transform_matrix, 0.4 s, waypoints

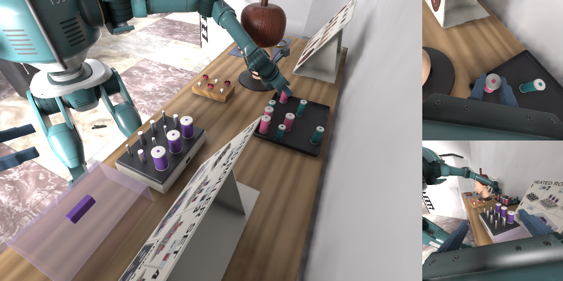R 424 -114 216, -6 99 -9, 98 8 21, 110. L 447 686 56, 19 68 -71, 96 -27 0, 29. Base. Camera 897 31 550, -57 38 -73, 55 83 0
right matrix: -0.213 0.975 -0.063 0.424 0.071 0.079 0.994 -0.114 0.974 0.207 -0.086 0.216; gripper: 0.110
left matrix: 0.194 0.962 0.194 0.447 0.679 -0.274 0.681 0.686 0.708 -0.001 -0.706 0.056; gripper: 0.029
base: 0.000 0.000 0.000

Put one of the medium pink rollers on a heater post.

left matrix: 0.195 0.961 0.195 0.447 0.679 -0.276 0.680 0.684 0.708 0.000 -0.707 0.091; gripper: 0.021
